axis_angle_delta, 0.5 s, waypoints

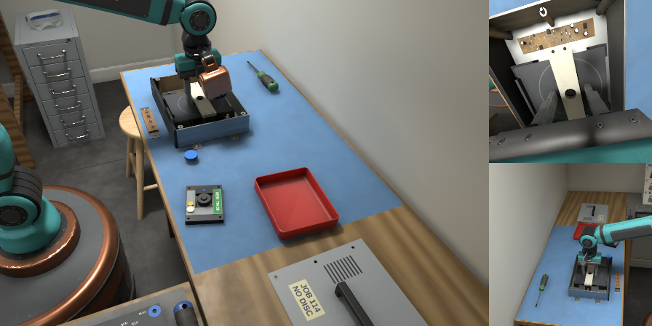R 584 -126 52, 0 0 -100, 99 -16 0, 52. Camera 195 -957 633, 40 62 -67, 85 -52 3

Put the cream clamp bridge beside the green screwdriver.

position: 0.1 -0.1 1.2; gripper: 2.5
